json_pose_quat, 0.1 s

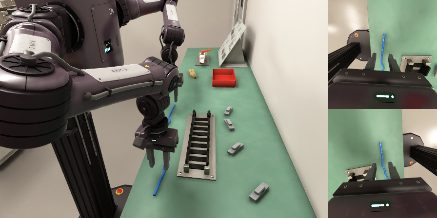R 319 -206 68, 0 0 -100, -99 12 0, 35. L 283 213 69, 0 0 -100, 100 -7 0, 35. Base. Camera 453 -666 524, -20 85 -49, 98 20 -6
{"right": {"position": [0.319, -0.206, 0.068], "rotation": [0.000, 0.665, -0.747, 0.000], "gripper": 0.035}, "left": {"position": [0.283, 0.213, 0.069], "rotation": [0.001, 0.730, 0.684, -0.002], "gripper": 0.035}, "base": [0.000, 0.000, 0.000]}

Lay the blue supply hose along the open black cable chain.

{"right": {"position": [0.319, -0.206, 0.063], "rotation": [0.000, 0.663, -0.749, 0.000]}, "left": {"position": [0.283, 0.213, 0.064], "rotation": [0.001, 0.731, 0.682, -0.002]}}
